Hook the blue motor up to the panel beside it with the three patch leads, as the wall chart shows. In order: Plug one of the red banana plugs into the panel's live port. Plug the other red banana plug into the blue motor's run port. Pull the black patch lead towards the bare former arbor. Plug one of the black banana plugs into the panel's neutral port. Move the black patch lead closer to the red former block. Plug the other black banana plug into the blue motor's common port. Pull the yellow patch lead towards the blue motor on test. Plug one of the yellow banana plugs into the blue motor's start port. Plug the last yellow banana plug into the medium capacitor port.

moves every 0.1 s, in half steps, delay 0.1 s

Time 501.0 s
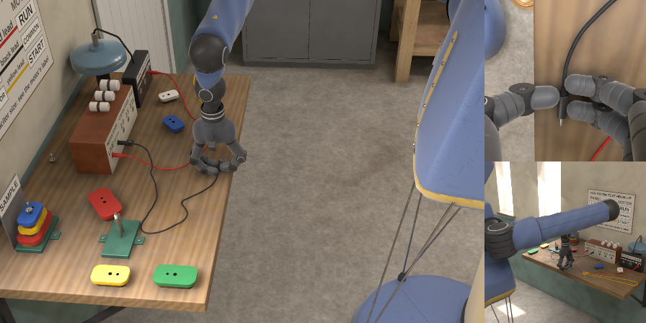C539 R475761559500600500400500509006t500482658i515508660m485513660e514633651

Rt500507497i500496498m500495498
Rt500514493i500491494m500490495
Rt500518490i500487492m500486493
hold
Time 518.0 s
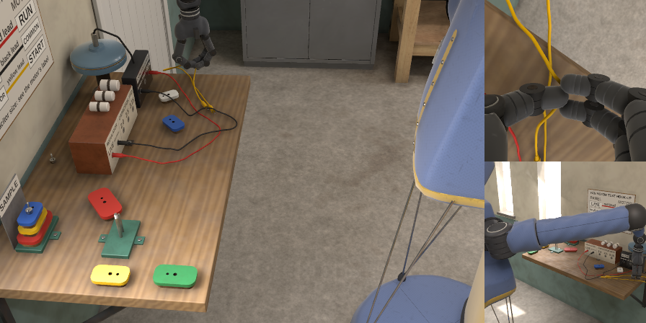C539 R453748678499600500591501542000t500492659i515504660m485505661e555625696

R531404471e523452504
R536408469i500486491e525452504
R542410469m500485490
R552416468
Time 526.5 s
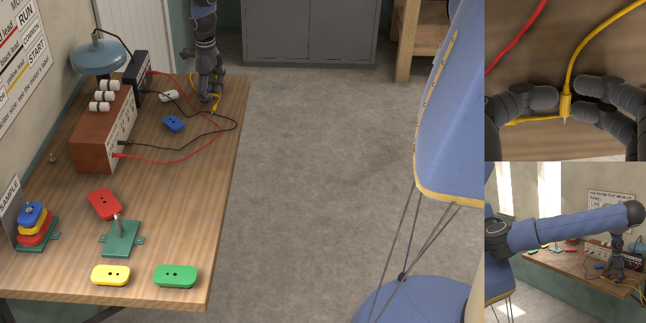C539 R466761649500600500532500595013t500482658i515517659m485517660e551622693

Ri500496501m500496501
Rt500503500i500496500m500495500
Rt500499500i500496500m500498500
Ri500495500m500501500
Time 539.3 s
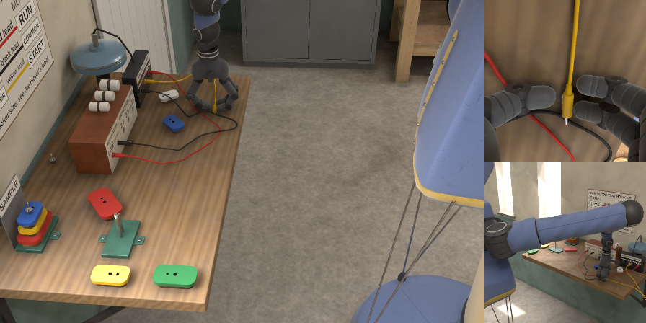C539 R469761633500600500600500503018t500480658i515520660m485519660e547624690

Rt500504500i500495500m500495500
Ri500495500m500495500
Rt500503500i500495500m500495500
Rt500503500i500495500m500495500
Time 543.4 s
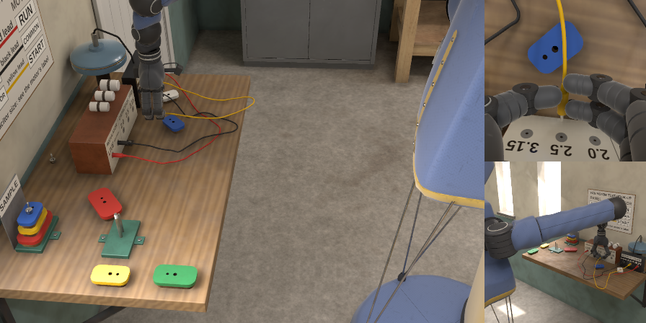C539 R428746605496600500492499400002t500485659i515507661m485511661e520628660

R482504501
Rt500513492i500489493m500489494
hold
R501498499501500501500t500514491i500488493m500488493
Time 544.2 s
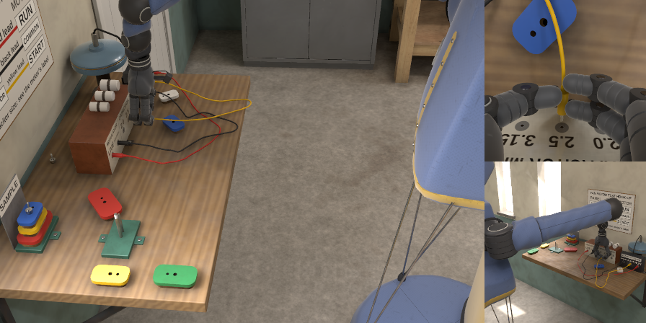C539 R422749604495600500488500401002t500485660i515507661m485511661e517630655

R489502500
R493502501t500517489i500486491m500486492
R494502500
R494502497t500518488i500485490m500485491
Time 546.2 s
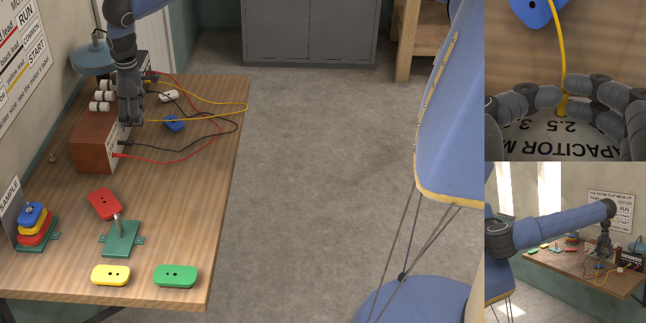C539 R415750605499600500490500401001t500485660i515507661m485511660e512633646

R496496498
R506496497
hold
hold
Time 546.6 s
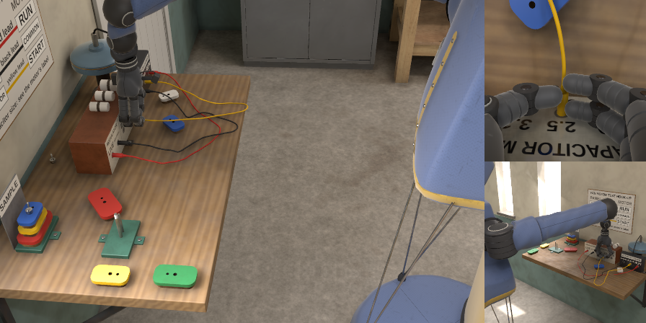C539 R415750605499600500490500401001t500485660i515507661m485511660e512632647

hold
hold
R504496496t500517489i500487491m500486492
Rt500508494i500497495m500495496
Rt500498498i500509498m500505499
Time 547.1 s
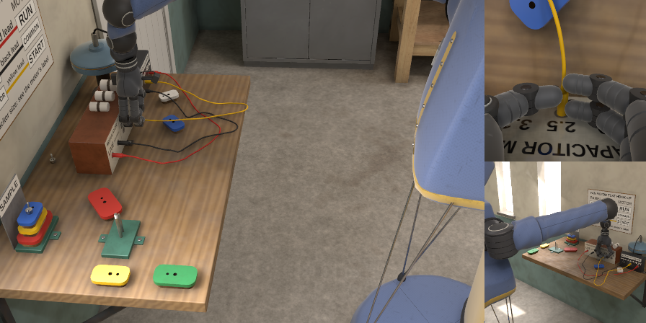C539 R415750605499600500490500401001t500485660i515507661m485511660e512632647

Rt500494499i500512499m500509500
Rt500493500i500513500m500509500
Rt500494501i500508501
Rt500498500i500503500m500502500
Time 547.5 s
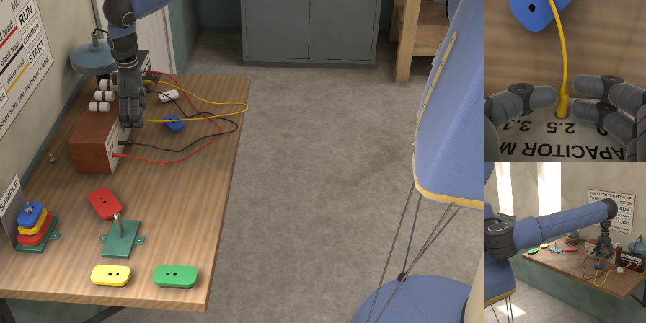C539 R415750605499600500489500401017t500480659i515519660m485519660e513632647

hold
R503490497i500499500
R506478497
R511464498
R521454496e507456502
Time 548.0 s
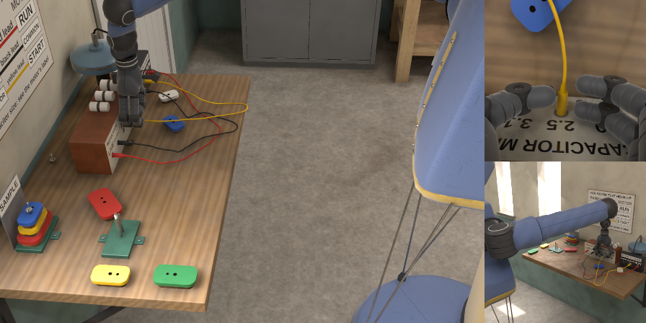C539 R416748604499600500489500401019t500479658i515520660m485520660e513631647

R520458495e507452499
R510474496e502480496
Re496502493
hold
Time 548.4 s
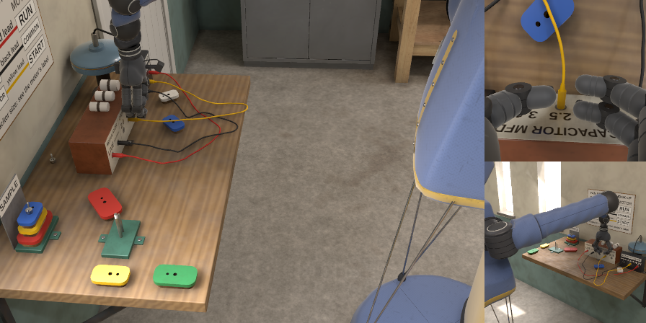C539 R419740604499600500489500401019t500479658i515519660m485520660e515622649

hold
R527486494t500492500i500509500m500508500
R554472491t500484502i500516502m500516502
R577460491
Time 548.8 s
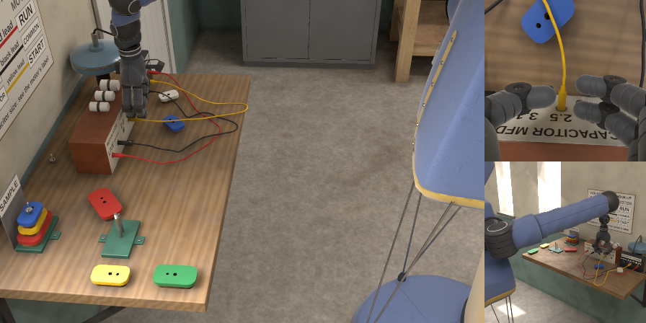C539 R421740604500600500489500401021t500478659i515521660m485521660e516622650

R590454487t500491501i500509501e542466554
R594450486e544438538
R594450483m500501500e544436533
R595452485e544456538
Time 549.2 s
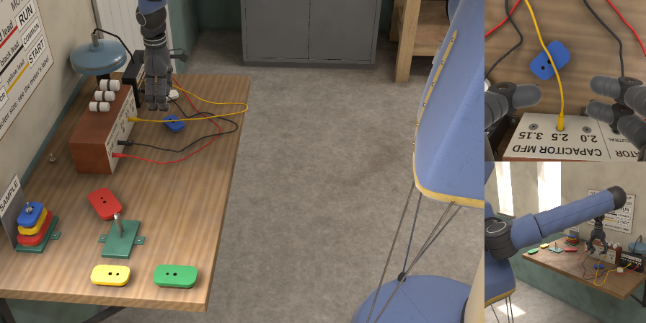C539 R439731602498600500489500401050t500463660i515535662m485535662e526611662

R592454488
R573464490499500496500
R547476492
R523488492
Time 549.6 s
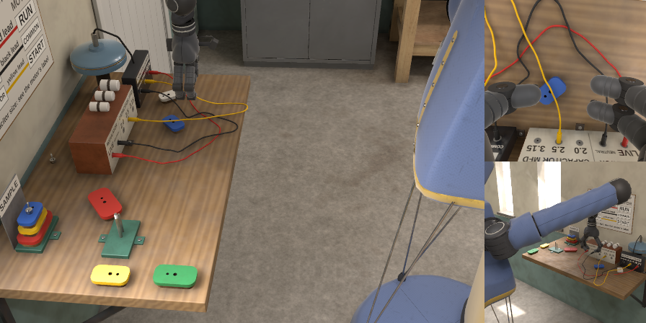C539 R458722600498600500489500401050t500463660i515535662m485535662e535603671

R506494495
hold
hold
hold
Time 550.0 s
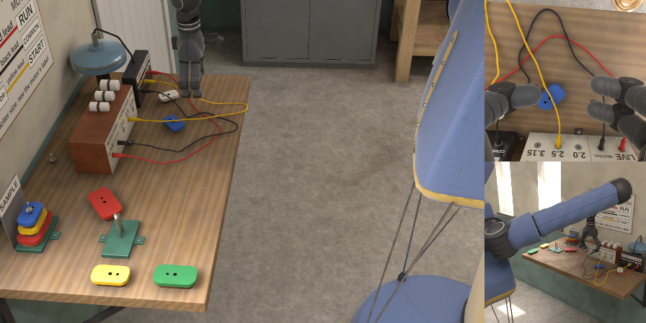C539 R461721599500600500489500401050t500463660i515535662m485535662e536603671

hold
hold
hold
hold
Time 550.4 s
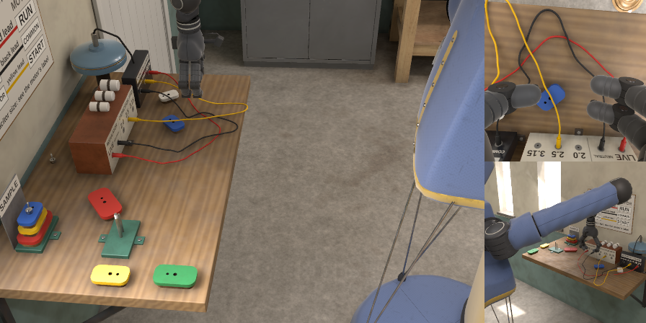C539 R461721599500600500489500401050t500463660i515535662m485535662e536603671

hold
hold
hold
hold
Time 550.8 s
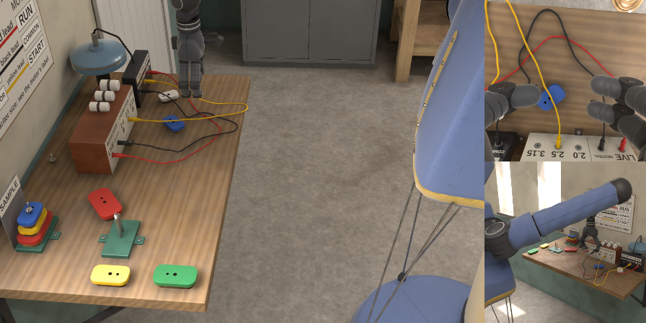C539 R461721599500600500489500401050t500463660i515535662m485535662e536603671

done
